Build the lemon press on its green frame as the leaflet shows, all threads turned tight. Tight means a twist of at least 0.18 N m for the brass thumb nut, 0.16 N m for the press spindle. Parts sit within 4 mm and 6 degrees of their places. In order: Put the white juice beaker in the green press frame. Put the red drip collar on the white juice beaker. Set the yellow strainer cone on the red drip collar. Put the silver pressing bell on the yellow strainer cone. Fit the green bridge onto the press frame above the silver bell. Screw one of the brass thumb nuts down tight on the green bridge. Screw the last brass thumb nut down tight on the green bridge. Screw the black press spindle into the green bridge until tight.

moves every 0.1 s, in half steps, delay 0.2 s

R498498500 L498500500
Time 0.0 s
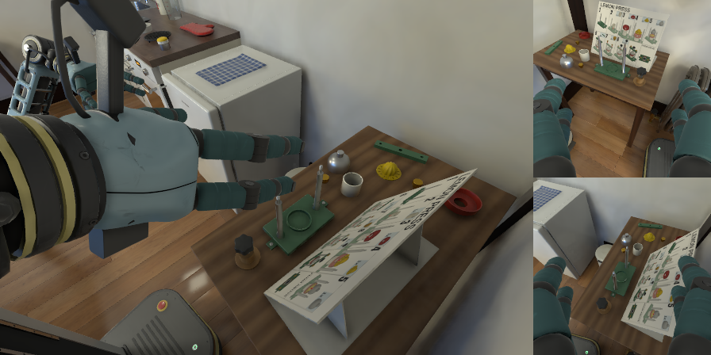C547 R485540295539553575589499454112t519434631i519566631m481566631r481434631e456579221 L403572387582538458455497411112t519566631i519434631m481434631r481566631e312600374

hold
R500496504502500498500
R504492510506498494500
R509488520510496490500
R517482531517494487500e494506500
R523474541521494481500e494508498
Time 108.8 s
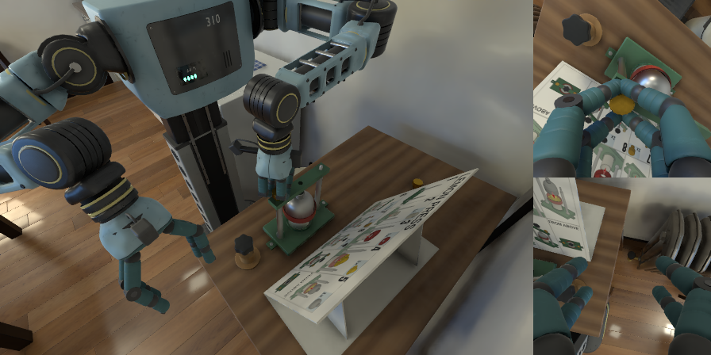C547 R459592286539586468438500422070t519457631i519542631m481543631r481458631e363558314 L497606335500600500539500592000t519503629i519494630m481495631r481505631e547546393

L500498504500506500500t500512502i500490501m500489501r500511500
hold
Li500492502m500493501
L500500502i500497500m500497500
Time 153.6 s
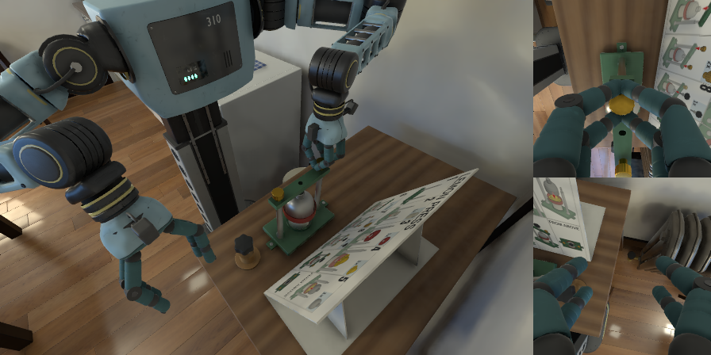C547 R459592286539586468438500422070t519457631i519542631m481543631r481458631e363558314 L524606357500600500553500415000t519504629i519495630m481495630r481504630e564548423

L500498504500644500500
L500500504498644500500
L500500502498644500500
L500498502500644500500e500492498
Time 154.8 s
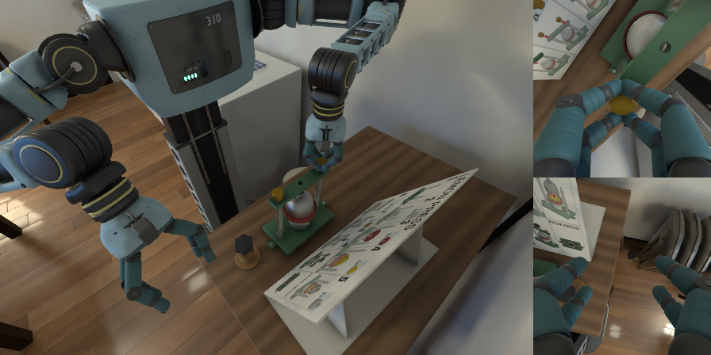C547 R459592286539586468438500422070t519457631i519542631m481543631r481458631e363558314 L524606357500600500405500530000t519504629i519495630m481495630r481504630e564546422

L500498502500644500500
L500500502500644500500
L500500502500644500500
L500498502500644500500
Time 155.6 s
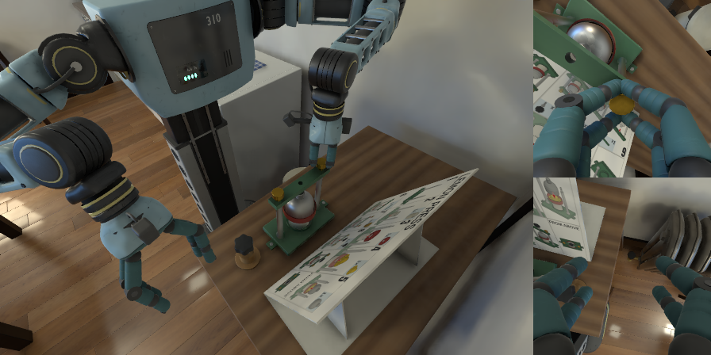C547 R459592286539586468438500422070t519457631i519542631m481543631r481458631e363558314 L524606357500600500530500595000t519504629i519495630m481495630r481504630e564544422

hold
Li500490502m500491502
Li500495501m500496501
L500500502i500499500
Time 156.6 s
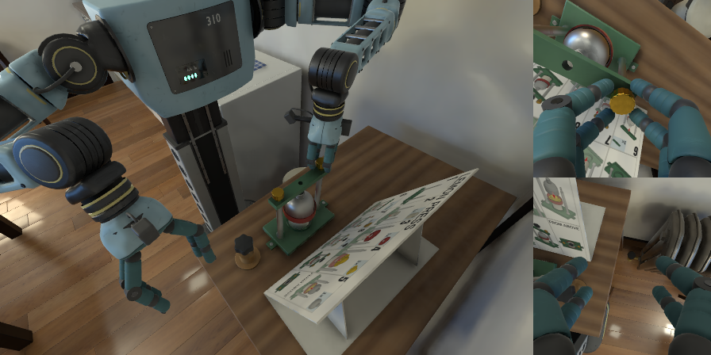C547 R459592286539586468438500422070t519457631i519542631m481543631r481458631e363558314 L524606357500600500534500594016t519516631i519484631m481484631r481516631e564545422

L500498502500358500500
L500498502500358500500
L500500504500356500500
L500500504498356500500
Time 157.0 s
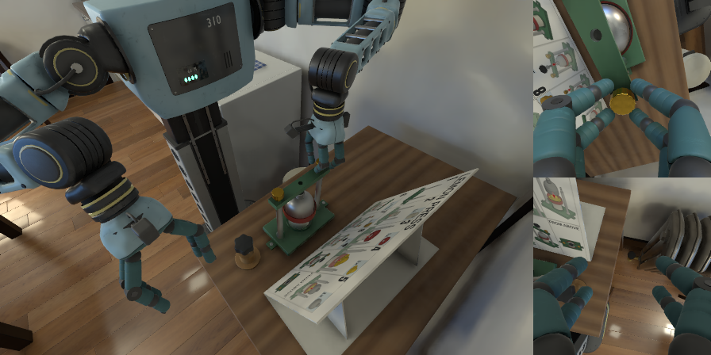C547 R459592286539586468438500422070t519457631i519542631m481543631r481458631e363559314 L524606357500600500463500593016t519516631i519484631m481484631r481516631e564544422

L500500504498356500500e500504502
L500500502498356500500
L500500502500356500500
L500500502500356500500
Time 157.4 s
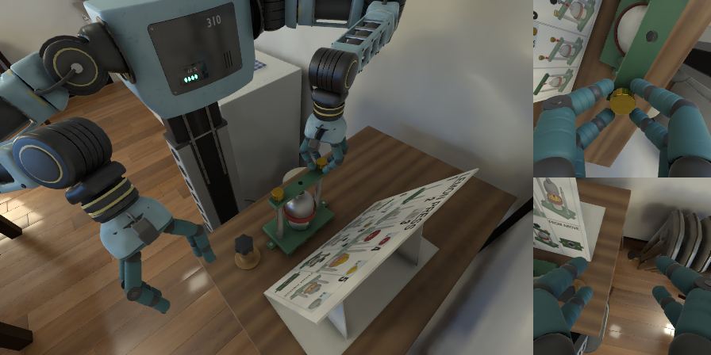C547 R459592286539586468438500422070t519457631i519542631m481543631r481458631e363559314 L524606357500600500407500536016t519516631i519484631m481484631r481516631e564546423

L498498502500358500500e500498498
L498498502500358500500
L498498502500358500500
L500500504500356500500
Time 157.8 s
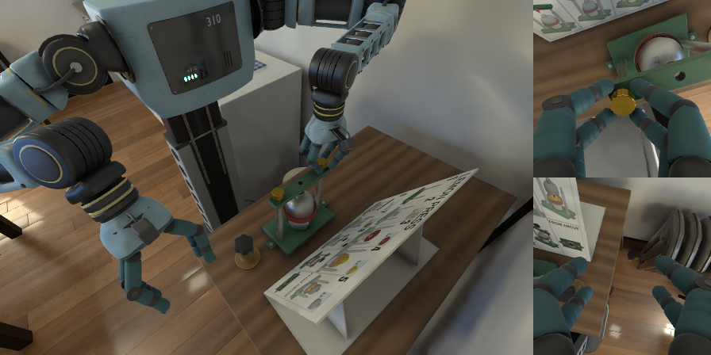C547 R459592286539586468438500422070t519457631i519542631m481543631r481458631e363558314 L524606357500600500409500457016t519516631i519484631m481484631r481516631e564546423

L500500504498356500500
L500500504498356500500
L500500502500356500500
L500500502500356502500
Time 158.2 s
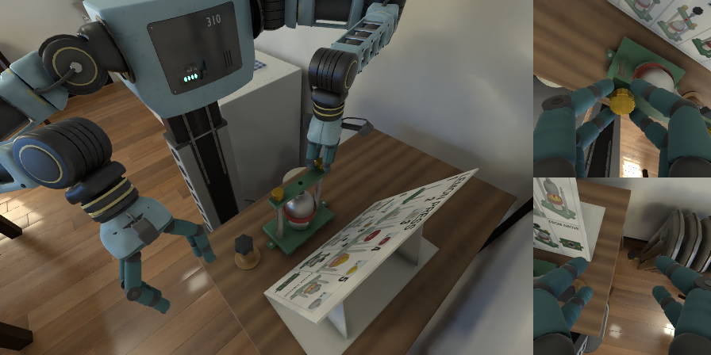C547 R459592286539586468438500422070t519457631i519542631m481543631r481458631e363558314 L524606357500600500468500405016t519516631i519484631m481484631r481516631e564547423

L500498502500356500500e498502496
L500498502500356500500
L500498502500356500500
L500500502500358500500
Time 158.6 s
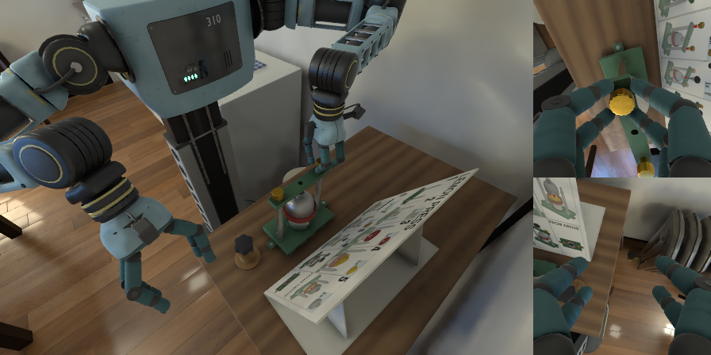C547 R459592286539586468438500422070t519457631i519542631m481543631r481458631e363558314 L524606357500600500547500412016t519516631i519484631m481484631r481516631e564548423

L500500502500358500500
L500500502500356502500e500504500
L500500502500356502500
L500498504500364500500
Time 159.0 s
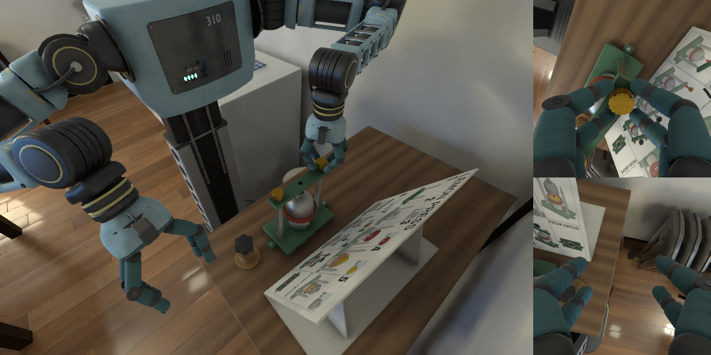C547 R459592286539586468438500422070t519457631i519542631m481543631r481458631e363558314 L524606357500600500596500473016t519516631i519484631m481484631r481516631e564549423

L500498504500402500500
L498498504500446500500
L500500502
L500500502500494500500t500495500i500504500m500504500r500495500
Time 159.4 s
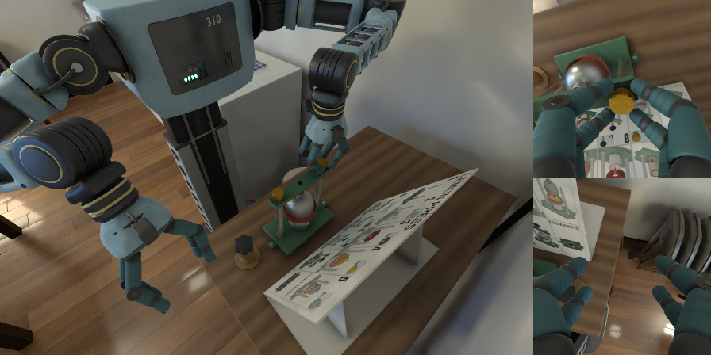C547 R459592286539586468438500422070t519457631i519542631m481543631r481458631e363558314 L524606357500600500589500546016t519516631i519484631m481484631r481516631e564550423

hold
Lt500495500i500504500m500504500r500495500
Lt500495500i500504500m500504500r500495500
Lt500495500i500504500m500504500r500495500
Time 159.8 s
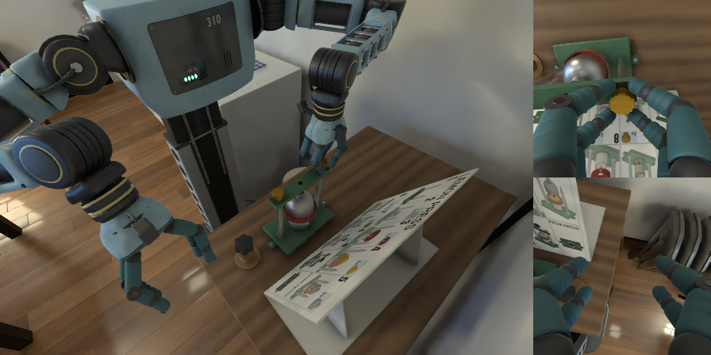C547 R459592286539586468438500422070t519457631i519542631m481543631r481458631e363558314 L524606357500600500584500554010t519513631i519486631m481486631r481513631e564550423

Lt500495500i500504500m500504500r500495500
Lt500495500i500504500m500504500r500495500
Li500505500m500505500
Li500505500
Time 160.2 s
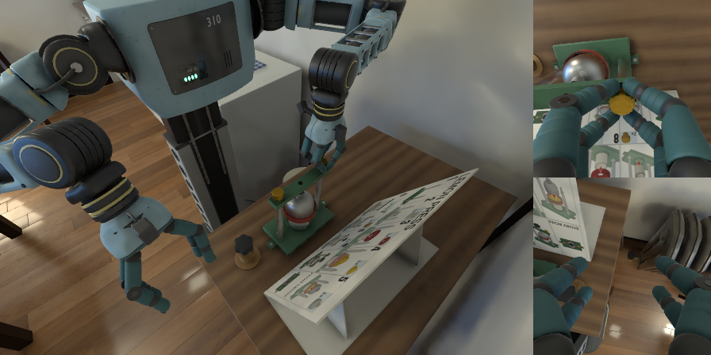C547 R459592286539586468438500422070t519457631i519542631m481543631r481458631e363558314 L524606357500600500584500554001t519507631i519490631m481491631r481508631e564550423

Lt499492496i500511495m500510495r500489495
Lt499483490i500524486m500523486r500475485
Lt499476484i500534475m500534475r500465474
Lt500470477i500542463m500541463r500457461
L500498502500524500500i500541463r500458462
L500498502500568500500
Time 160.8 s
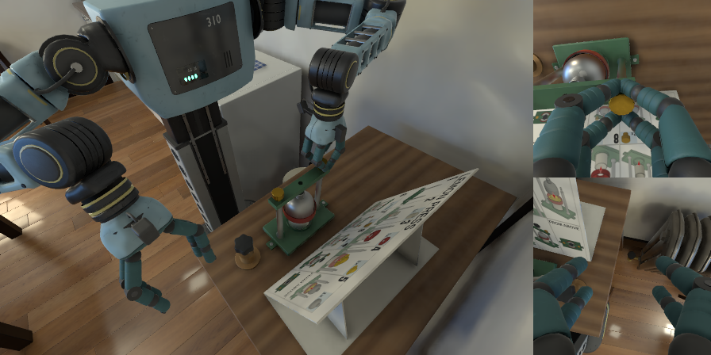C547 R459592286539586468438500422070t519457631i519542631m481543631r481458631e363558314 L524606357500600500584500554000t519504631i519494631m481494630r481505631e564550423

L498498502500608500500t499472479m500540464
L498498502498632500500
L500498502498640500500e502490502
L500498502500642500500
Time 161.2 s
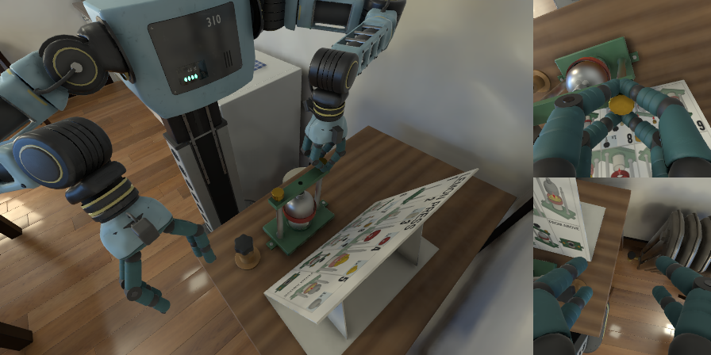C547 R459592286539586468438500422070t519457631i519542631m481543631r481458631e363558314 L524606357500600500596500528000t519503630i519494631m481495630r481504631e564550423

L500498502500644500500
L498498502500644498500
L500498504498644500500
L500498504498644500500
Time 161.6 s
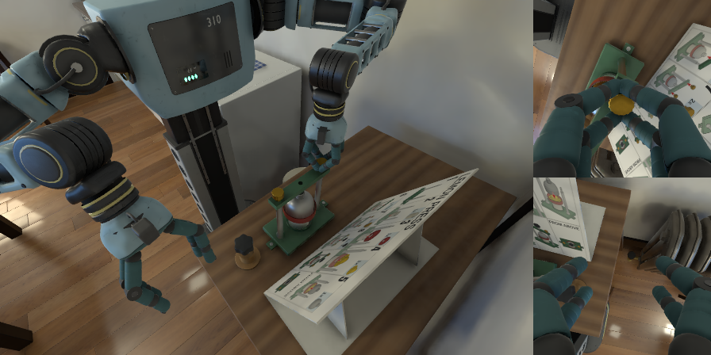C547 R459592286539586468438500422070t519457631i519542631m481543631r481458631e363558314 L524606357500600500587500451000t519503630i519494631m481495630r481504631e564549423

L500498504500644500500e500488498
L500498504500644498500
L500498504500644498500
L500498504500644500500
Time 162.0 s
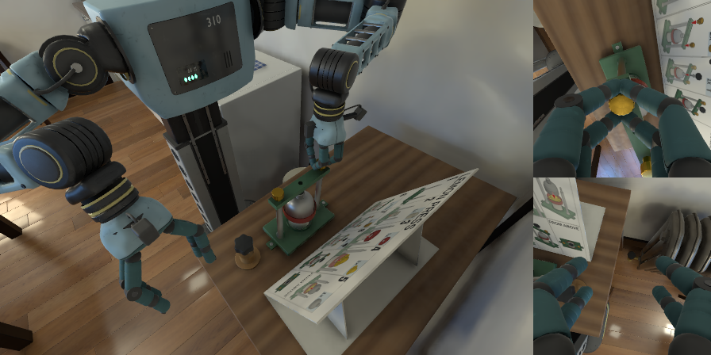C547 R459592286539586468438500422070t519457631i519542631m481543631r481458631e363558314 L524606357500600500524500403000t519503630i519494631m481495630r481504631e564548423

L500498504500644500500
L500498502498644500500
L500498502498644500500
L502498502498642500500
